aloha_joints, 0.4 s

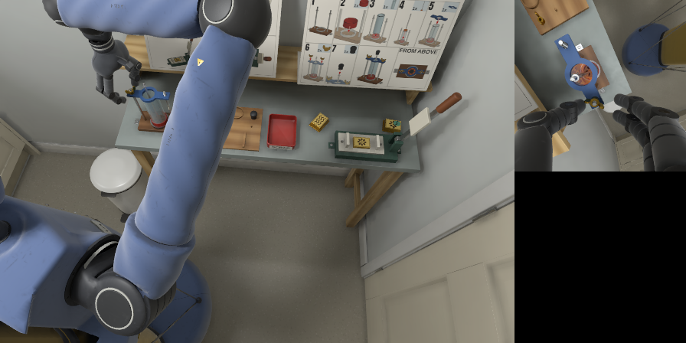R joints 129 5 -101 111 -67 33 27, 554 182 1013, 0 2 -100, -99 15 0, 46, tips 0 -36 177, 15 33 178, -15 33 178. Torso joints 516. Base. Camera 109 -490 1856, 40 19 -90, 44 -90 1
[2.249, 0.095, -1.763, 1.941, -1.176, 0.571, 0.478, 0.30, 0.000, -0.036, 0.177, 0.015, 0.033, 0.178, -0.015, 0.033, 0.178, 0.516, 0.000, 0.000, 0.000]

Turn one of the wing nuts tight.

[2.250, 0.109, -1.755, 1.967, -1.177, 0.568, 0.493, 0.29, 0.000, -0.034, 0.177, 0.015, 0.033, 0.178, -0.015, 0.033, 0.178, 0.516, 0.000, 0.000, 0.000]
